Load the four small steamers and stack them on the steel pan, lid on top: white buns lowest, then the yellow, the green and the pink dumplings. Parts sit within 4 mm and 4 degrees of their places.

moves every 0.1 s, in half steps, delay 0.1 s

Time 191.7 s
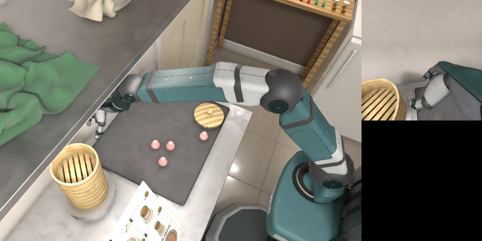C555 R446688372469585458445520581030t515517624i515580625m506543574e563610351

R574562544516488499500t500508500i500488500
R574562544516490499500t500501500i500497500
R574564544518490498500t500502500i500496500
R574564544518490498500t500502499i500496499
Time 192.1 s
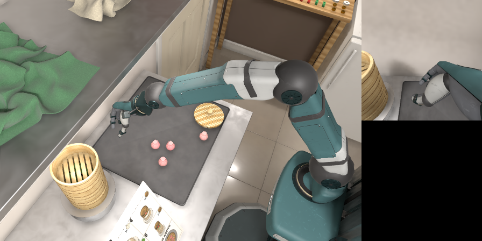C555 R461702381472590466439510578017t515524625i515569625m506543574e568607354

R574564544517490496500t501508498i501490498m500500498
R573564542517492496500t500502500i500498500m500500501
R571568543517492496500t500506499i500495499m500500499
R567570541517492496500t499499501i499502501m500500501
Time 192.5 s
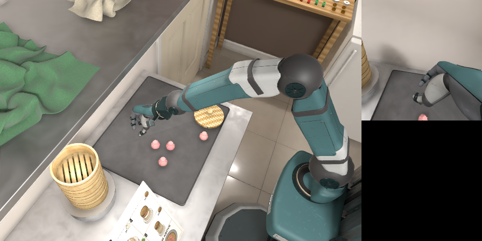C555 R477715389476594476434502575010t516529624i516564625m506543573e570606358

R562570537514494495500t499498501i499503501
R553568531509498496500
R538560523506500498500i500502500
R522548514
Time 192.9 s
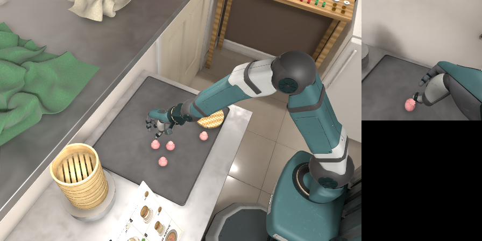C555 R488730397479596484431497573013t515527625i515566626m506543574e567610363

R510532508
R503514505500502500500
hold
hold
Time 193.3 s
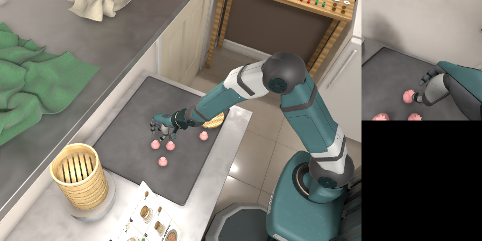C555 R490735398479597485432497573013t515527625i515566625m506543574e565612365

hold
R493524493500498500500
R486546487500496500500
R488550489
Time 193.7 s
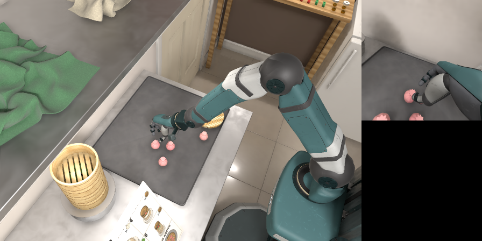C555 R489740397479597484431497572013t515527625i515566625m506543574e562616365

R497538495
R501520497
hold
hold
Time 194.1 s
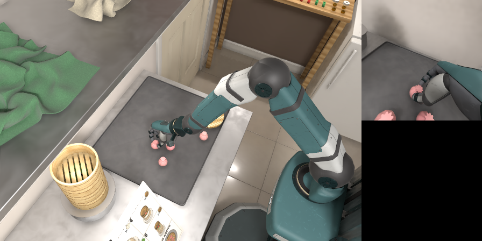C555 R488745396479597484430497572013t515527625i515566625m506543574e559619367

R500500500
Rt500507499i500496500
hold
Rt500506500
Rt500504500i500496500
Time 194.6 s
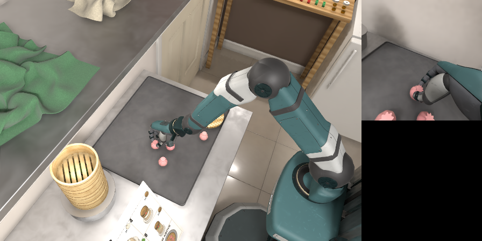C555 R488745396479597484430497572005t515533624i515563625m506543574e559619367

Rt500503500i500496500
Rt500499500i500496500
Rt500503499i500497499
Rt501507498i501494498m500500498
R500498500t501512497i501492497m500500497
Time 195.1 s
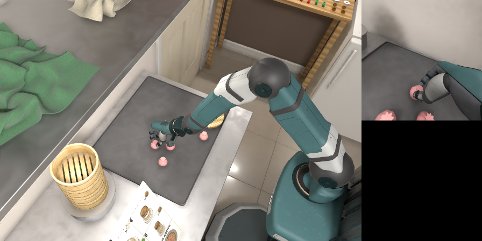C555 R488745396479597484430497572004t515533624i515561625m506543574e559619367

R500486500t501511497
R500468500t501511497i501491497m500500497
R498444501m500500497
R497426502m500500497
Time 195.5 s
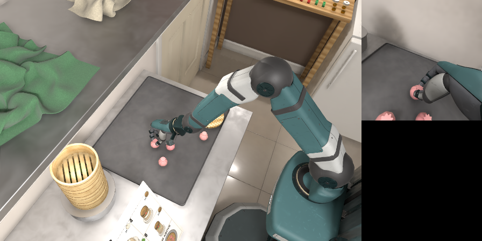C555 R488741396479597484430497572002t515535624i516560625m506544570e562615365

R489406502m500500497
R482394505500498500500
R470390506m500500497
R460392506499496498500
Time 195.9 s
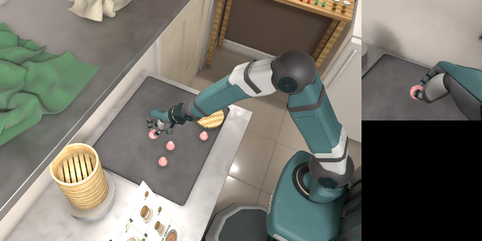C555 R486721397479597484430496571002t515535624i516560625m507544567e572605360

R449396506499496498500m500500497
R440402505500496500500
R430412500500494500500
R419418495500492500500m500501498
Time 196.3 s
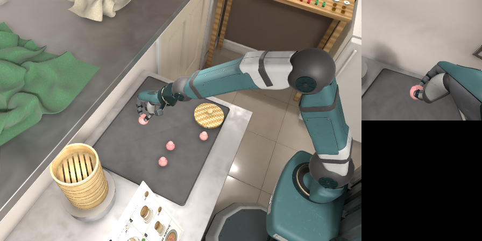C555 R475700398480597484428497570002t515535624i516560625m507544564e574603357

R413426487500492500500
R408434479501490502500
R406442465501488502500
R406450455501488502500
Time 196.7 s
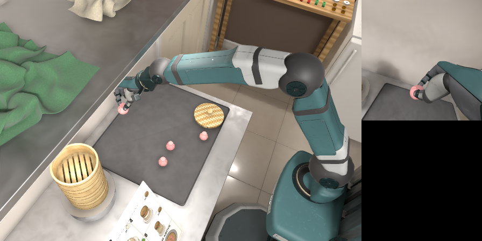C555 R456685395482597483424497564003t515535624i516560625m507545563e566608356

R410458443498488501500
R415464433498486501500
R423470420501484502500
R432476408501484502500
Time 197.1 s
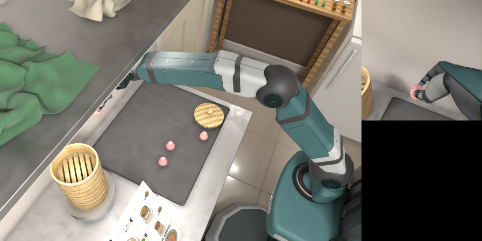C555 R438676383484597481418498557003t515535624i516560625m507545562e555618354

R444480400499484503500
R453484394499484503500
R469490388498484501500
R480498387500484500500
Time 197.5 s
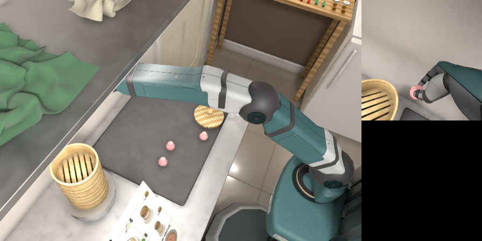C555 R427672362486597479411497546003t515535624i516560625m507545562e549624347

R492506394500484500500
R500514408500486500500
R505522433500490500500
R505526458498494501500
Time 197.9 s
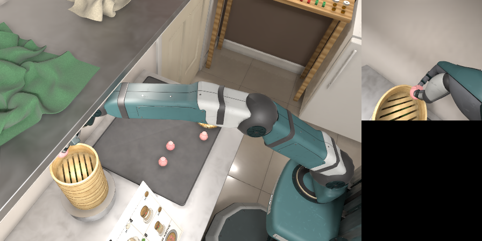C555 R426674342488597478407497537003t515535624i516560625m507545562e549623340

R504518481
hold
hold
R500500500
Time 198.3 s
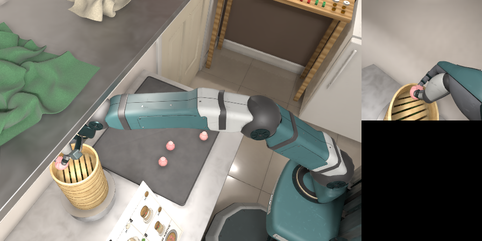C555 R426677338488597477406497535003t515535624i516560625m507545562e549623339

R500504500
R502526499
R502548499
R503554501
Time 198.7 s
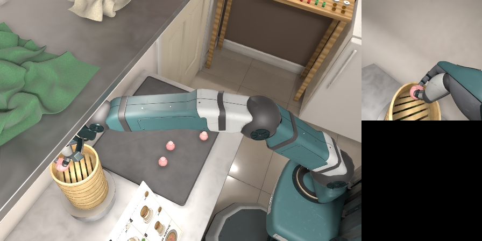C555 R426682338488597477406497535003t515535624i516560625m507545562e549623339

R501546502
R501532502
R500522500
R500512500
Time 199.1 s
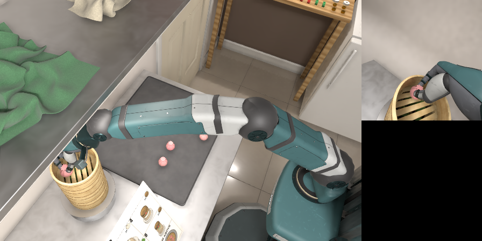C555 R427690338488597477406497535003t515535624i516560625m507545562e548624339

hold
hold
hold
Rt500505499i501495499
Rt501500500i500499500
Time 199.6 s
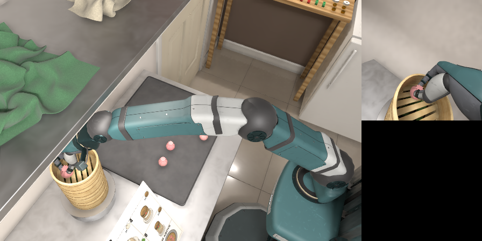C555 R426691338488597477406497535003t515535624i516561625m507545562e548624339

Rt500498500i500502500
Rt500496500i500504500
hold
hold
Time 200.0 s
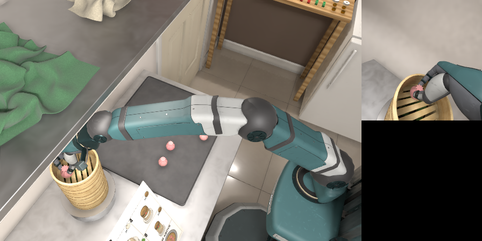C555 R426690338488597477406497535008t515531624i516564625m507545562e548624339

Rt500497500m500500502
Rm500498507
R500492500m500498508
R500478500m500499508
R504458502
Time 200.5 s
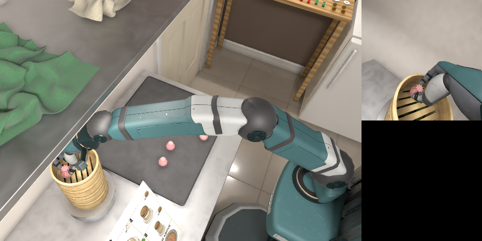C555 R426689338488597477406497535010t515529624i516565626m507543569e548624339

R509436503m500501503
R530430511500500500500
R561440526502502499500m499500502
R588468539502506499500
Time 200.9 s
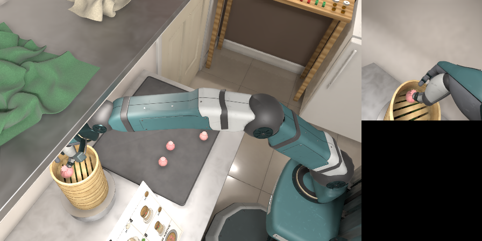C555 R431677339488597477407497536011t515529624i516565626m507543573e555616340

R599498548502506499500
R598524554502508499500
R595536556503508498500
R594542559502510496500
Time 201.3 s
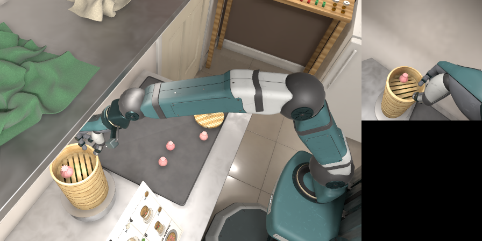C555 R451678349487597479409496541010t515529624i516565626m506543574e571602342

R591546561502510496500
R586550562501512497500
R584552566502512499500
R583554567503512498500
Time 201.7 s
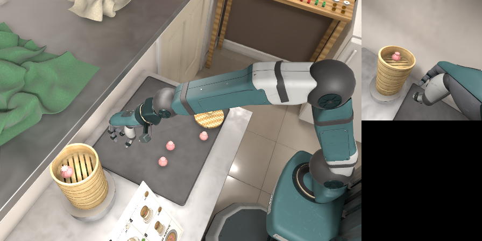C555 R469688361486597481412497548010t515529624i516565626m506543574e581597345

R581556568502514496500
R577560569501514497500
R574562568502516499500
R572566569503516498500
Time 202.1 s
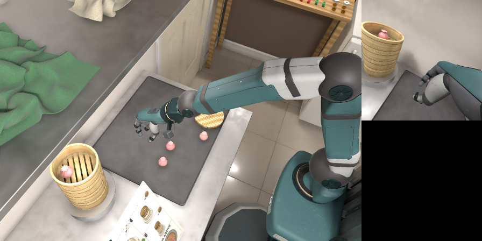C555 R485700375485598484417497556010t515529624i516565626m506543574e585596348

R569570569503516498500
R564576568502516496500
R557580565501516497500
R547586558502514499500
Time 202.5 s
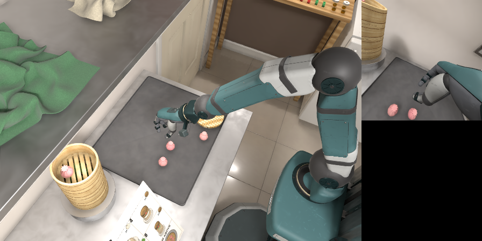C555 R499715388485598487424497565010t515529624i516565626m506543574e582599355

R535588547502510499500
R523578530502506499500
R512562518
R507540510
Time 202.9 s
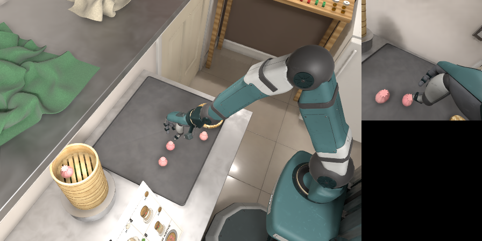C555 R505732396485598488429497570011t515529624i516565626m506543574e573606363

hold
hold
hold
R502500499
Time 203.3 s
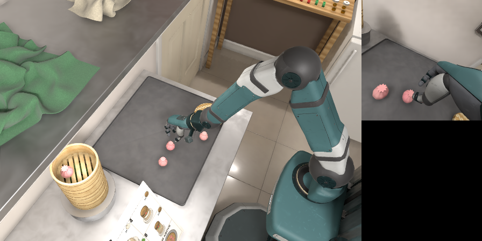C555 R505735397485598489429497570011t515529624i516565626m506543574e572607364

R498514497
R492536491
R492548491500498500500
R494546495
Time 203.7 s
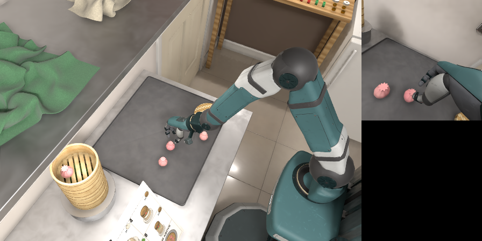C555 R505740395485598488428497570011t515529624i516565626m506543574e567611366

R499530498
hold
hold
R500500500
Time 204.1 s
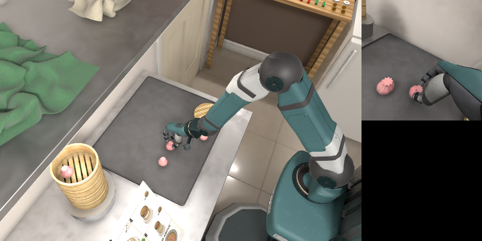C555 R504745395485598488428497569011t515529624i516565626m506543574e565614367

hold
Rt500505500i500495500
hold
Rt500505500i500494500
Rt500505500i500494500
